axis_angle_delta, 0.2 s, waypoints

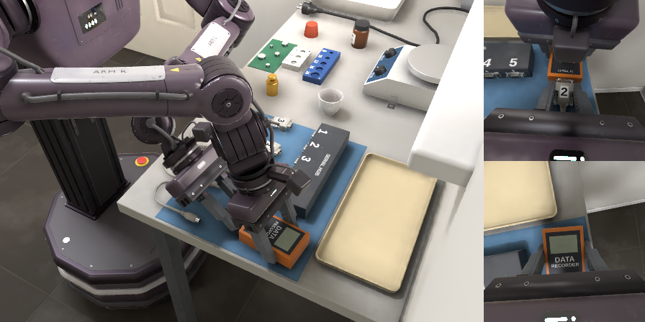R 640 -217 781, 36 -4 -93, -11 -99 0, 60. L 557 -208 785, 79 -9 -60, -12 -99 -1, 30. Camera 811 -613 1404, -36 60 -71, 87 48 -3

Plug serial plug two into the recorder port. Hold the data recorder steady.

right position: -0.5 0.3 -0.1; rotation: 0.19 0.98 0.00 1.3; gripper: 5.0
left position: 0.0 0.2 0.0; rotation: -0.38 -0.90 0.21 0.7; gripper: 0.0
